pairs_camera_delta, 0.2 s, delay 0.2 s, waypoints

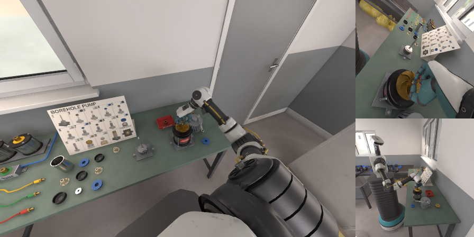R 32 32 732, 0 70 71, -99 9 -9, 6, tips 18 32 107, 18 63 108, 6 43 74, -10 40 66, -21 39 59. Base. Head -35 45. Camera 716, 0 -70 -71

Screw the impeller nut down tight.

position x=+0 y=+0 z=+0 rotation rx=-0.1 ry=+11.3 rz=+11.5 grip=-4 thumb thumb_x=+1 thumb_y=+3 thumb_z=-2 index index_x=+1 index_y=-7 index_z=-3 middle middle_x=+0 middle_y=+0 middle_z=+0 ring ring_x=+0 ring_y=-1 ring_z=-1 little little_x=+0 little_y=+1 little_z=-1 | base forward=+0 left=+0 turn_left=+0.0
